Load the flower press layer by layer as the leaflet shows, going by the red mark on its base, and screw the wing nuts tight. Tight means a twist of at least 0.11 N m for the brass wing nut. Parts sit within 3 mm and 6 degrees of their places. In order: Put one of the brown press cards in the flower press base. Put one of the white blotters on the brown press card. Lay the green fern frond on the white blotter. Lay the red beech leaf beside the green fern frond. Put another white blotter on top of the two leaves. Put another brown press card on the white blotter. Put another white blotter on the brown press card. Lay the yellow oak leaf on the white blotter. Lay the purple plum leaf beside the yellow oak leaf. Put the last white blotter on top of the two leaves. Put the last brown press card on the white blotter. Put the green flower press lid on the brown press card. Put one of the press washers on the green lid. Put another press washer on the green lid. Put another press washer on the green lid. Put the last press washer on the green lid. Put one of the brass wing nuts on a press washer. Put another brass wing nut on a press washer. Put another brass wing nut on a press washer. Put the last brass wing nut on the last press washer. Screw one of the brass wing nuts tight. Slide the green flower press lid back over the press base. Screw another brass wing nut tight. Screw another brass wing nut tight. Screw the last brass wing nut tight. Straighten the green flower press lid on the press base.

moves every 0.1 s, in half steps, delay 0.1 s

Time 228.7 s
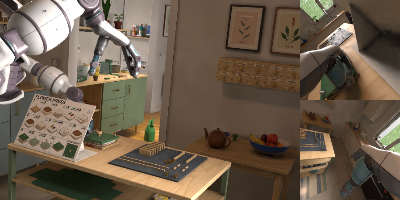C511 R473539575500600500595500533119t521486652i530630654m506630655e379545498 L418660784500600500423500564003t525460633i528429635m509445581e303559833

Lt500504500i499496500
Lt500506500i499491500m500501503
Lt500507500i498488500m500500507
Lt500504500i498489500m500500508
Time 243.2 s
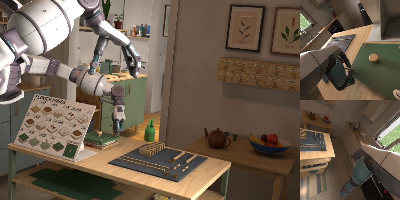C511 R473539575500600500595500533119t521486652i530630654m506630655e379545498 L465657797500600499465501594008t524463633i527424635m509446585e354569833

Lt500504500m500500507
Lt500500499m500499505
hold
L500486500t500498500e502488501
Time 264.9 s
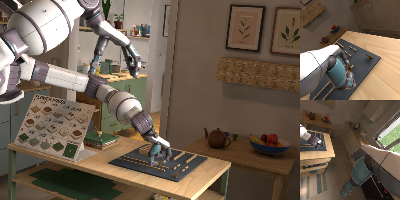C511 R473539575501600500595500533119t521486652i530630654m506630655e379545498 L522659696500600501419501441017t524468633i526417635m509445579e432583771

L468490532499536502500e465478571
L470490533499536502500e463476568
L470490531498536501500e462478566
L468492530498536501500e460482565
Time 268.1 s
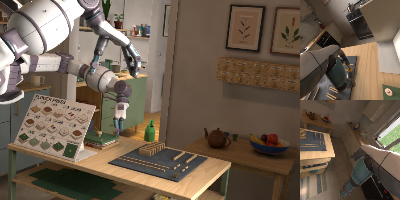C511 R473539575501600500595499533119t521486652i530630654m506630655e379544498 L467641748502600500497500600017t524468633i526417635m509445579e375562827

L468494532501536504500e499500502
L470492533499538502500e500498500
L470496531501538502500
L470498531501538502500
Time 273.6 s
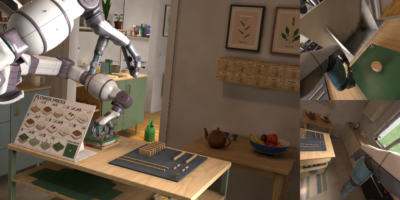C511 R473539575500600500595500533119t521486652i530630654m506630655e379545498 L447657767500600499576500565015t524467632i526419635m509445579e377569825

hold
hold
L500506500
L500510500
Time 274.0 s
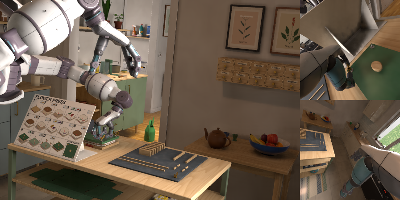C511 R473539575501600500595500533119t521486652i530630654m506630655e379545498 L447657767500600500576500565015t523467633i526419635m509444579e377569825

L500508500
hold
hold
L500500500t501496499i501506498
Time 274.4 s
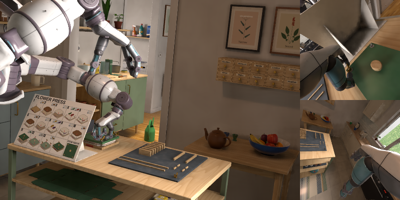C511 R472539575501600500595500533119t521486652i530630654m506630655e379545498 L447658767500600499576501565016t523467634i526418636m509444579e377570825

Lt500499499i500502499
Lt500500499i500501500
Lt500501500i500500499
Lt500501500i500500499
Lt500501500
Lt500503500i500498500
Lt500508501i499493500m500501504
Lt501511502i499489500m500500507
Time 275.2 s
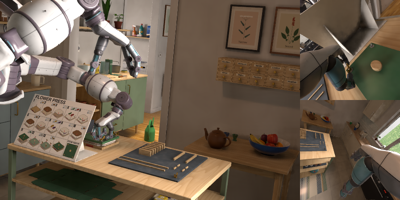C511 R473539575500600500595500533119t521486652i530630654m506630655e379545498 L447658767500600500576500565025t523474634i525412635m509445581e377570825

Lt501506501m500500507
Lt501501499i500497500m500500508
Lm500501506
L500498500t500498498m500501506
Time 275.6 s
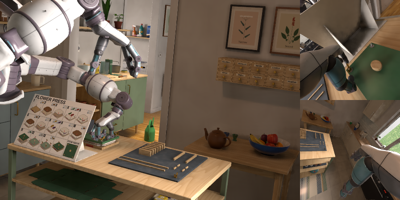C511 R473539575500600500595500533119t521486652i530630654m506630655e379545498 L447658767500600500576500565031t524477634i525407635m509445590e377570825

L500480500e499484502
L500466500
L501472498
hold
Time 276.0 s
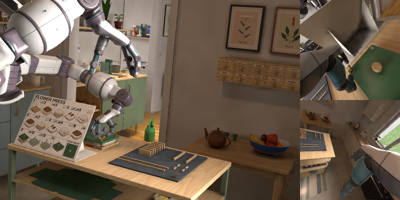C511 R473539575500600500595500533119t521486652i530630654m506630655e379545498 L447654767500600500576500565029t524476633i525407635m509445592e377567826

hold
hold
hold
L522480481500484500500t501499500i500502500
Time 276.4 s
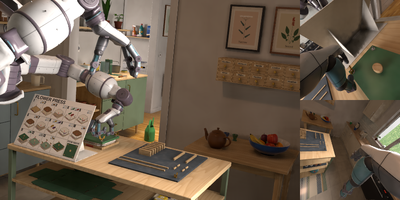C511 R473539575500600500595500533119t521486652i530630654m506630655e379545498 L447654767500600499576500565029t524476633i525407635m509445593e377567826

L545464461500468500500t500495500i500505500
L559468449501464498500t500492500i501508500e531490486
L563486443500464500500t500489500i501510500e537496482
L567494443500462500500t500490500i501511500e540504478
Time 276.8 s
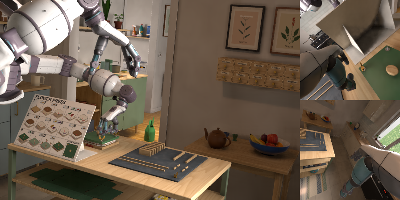C511 R472539575500600500595500533119t521486652i530630654m506630655e379545498 L459648757500600500557500582018t524469633i525415635m509445593e383566823

L567500441499462498500t500493500i500505500e538506478
L567504443499462498500t500501500i500501499e536508477
L565504442499462498500t501503499i501504498m500500499e536508477
L567504441499462498500t500505500i500502500m499500500e536506477
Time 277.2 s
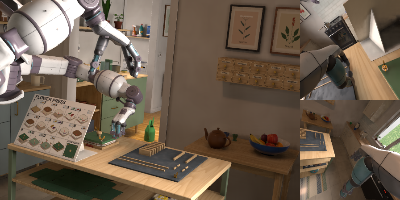C511 R472539575500600500595500533119t521486652i530630654m506630655e379544498 L475648743499600500529500596011t525466633i526422634m509445592e392567817

L567506441499462498500t500499500e536506475
L567504443499462498500t500496500m500500501e535504475
L565506442499462498500t500496500e535502473
L565506442501462498500t500499499i500502499e536500471
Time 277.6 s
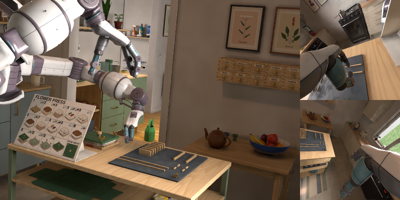C511 R473539575500600500595500533119t521486652i530630654m506630655e379545498 L488649732499600500504500600009t525463633i526422635m509446593e401567811

L567506441501462498500t500495498i501507497m500500497e536498469
L567504441499462496500t500498500i500499500m499500500e539494468
L567506441499462496500t500498500i500501500m500500499e539492466
L567506443499460498500t499501502i499496502m500500502e540488462
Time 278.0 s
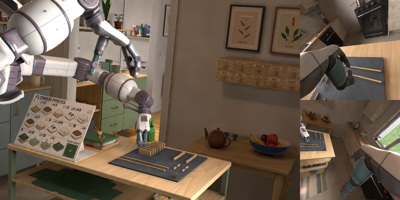C511 R473539575500600500595500533119t521486652i530630654m506630655e379545498 L505650718498600500472499596005t525461632i527424634m508446592e410566803

L567506443499462498500t500501501
L567504441501462496500
L566506440501462496500e547474447
L567504441501462496500e548468443
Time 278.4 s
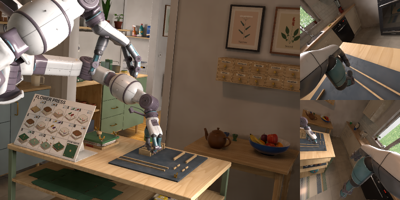C511 R473539575500600500595500533119t521486652i530630654m506630655e379544498 L518651707498600500449499586007t524461633i526422635m509446593e421562793

L567504441501462496500e550466436
L566510440499462498500e550466429
L567506443499462496500
L567510443501462496500
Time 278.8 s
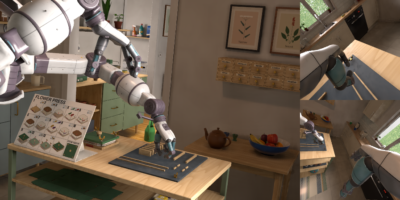C511 R473539575500600500595500533119t521486652i530630654m506630655e379545498 L532652695498600499427499568007t524461633i526422635m509446593e432556777

L564514444501462496500e544484413
L559522449501466496500e536506421
L550530458501470496500e527528435
L530542476501480498500e514544460
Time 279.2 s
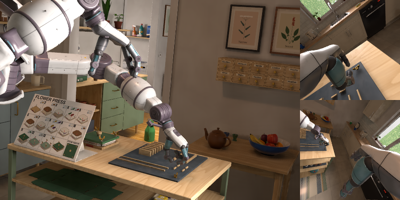C511 R473539575500600500595500533119t521486652i530630654m506630655e379544498 L546658683499600499411499546007t524461633i526422635m509446593e440557761

L512546493e506540481
L504530501501498496500e502520494
Le501506498
hold
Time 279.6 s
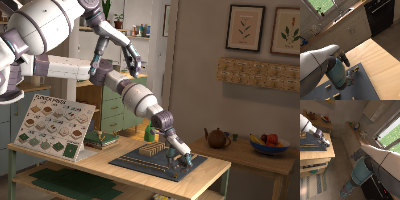C511 R473539575500600500595500533119t521486652i530630654m506630655e379545498 L547663683500600499410500545007t524461633i526422635m509446593e441563759

hold
hold
hold
hold
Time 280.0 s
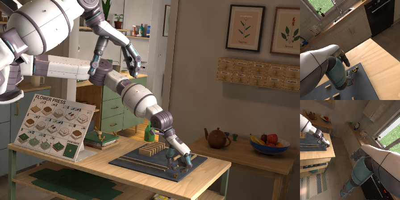C511 R473539575500600500595500533119t521486652i530630654m506630655e379544498 L547663683500600499410500545007t524461633i526422635m509446593e440563758

hold
hold
hold
L498514501500498500500
L497528503500496500500
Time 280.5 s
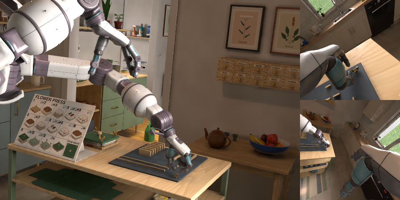C511 R472539575501600500595500533119t521486652i530630654m506630655e379544498 L547663683500600499410500544007t524461633i526422635m509446593e440563758

L498530501
L502520501
L500512500
hold
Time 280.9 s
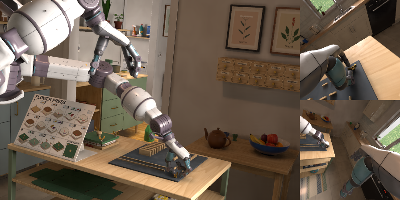C511 R473539575500600500595500533119t521486652i530630654m506630655e379544498 L546669683500600499410500543007t524461633i526422635m509446593e440567758

hold
hold
Lt499498500i500502500
Lt500494500i501505500
hold
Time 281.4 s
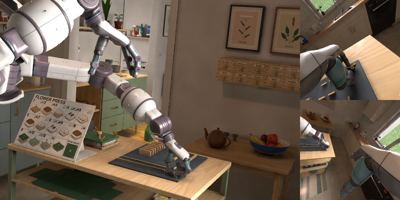C511 R473539575500600500595500533119t521486652i530630654m506630655e379544498 L546669683500600499410500543004t524460633i526424636m509446593e440567758

Lt500496500i501505500
Lt500497500i501505500
Li500505500
Lt500497500i500505500
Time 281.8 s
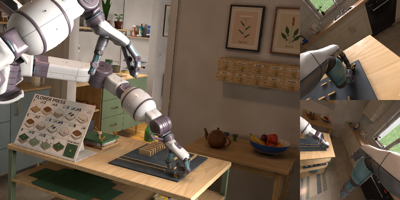C511 R473539575500600500595500533119t521486652i530630654m506630655e379544498 L546669683500600499410500543000t524455633i528431636m509446593e440566758

Lt500496500i500505500
Lt500499500i500501500
Lt500499498i500502498m500500499
Lt501496497i501504497m500500496
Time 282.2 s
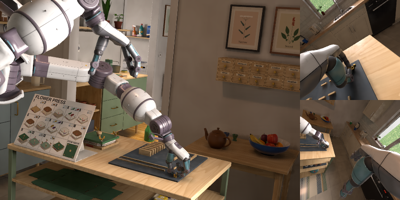C511 R473539575500600500595500533119t521486652i530630654m506630655e379544498 L546669683500600499410500543000t524454634i527432636m509446593e440566758

Lt501494496i501506496
Lm500500496
Lt501494498i501506497m500500496
Lm500500496
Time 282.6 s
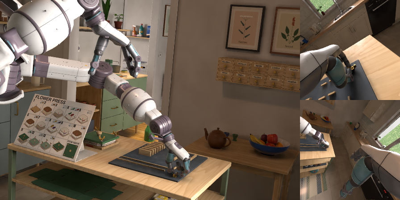C511 R473539575500600500595500533119t521486652i530630654m506630655e379544498 L546669683500600499410500543000t524453632i528434635m509445588e440567758

Lm500500496
Lm500500496
L500498500
L500490500m500500496
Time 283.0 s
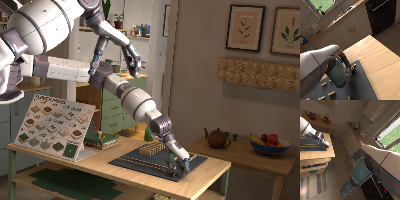C511 R473539575500600500595500533119t521486652i530630654m506630655e379544498 L546669683500600499410500543000t524452633i528434635m509445583e440566758

L497480503
L480468517500502500500m500499497e491468531
L461458534500504500500e482454555
L441456551500506500500e469450578
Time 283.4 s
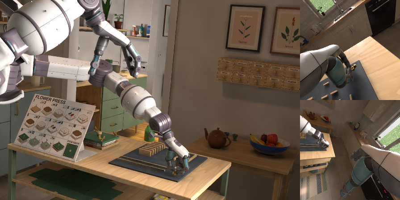C511 R473539575500600500595500533119t521486652i530630654m506630655e379544498 L544664685500600500410501544000t524452633i528434635m509445580e438560764

L427464564499508502500e459454590
L421466569499508502500e450458592
L422464567499508502500e444458590
L422462567499508502500e442460585
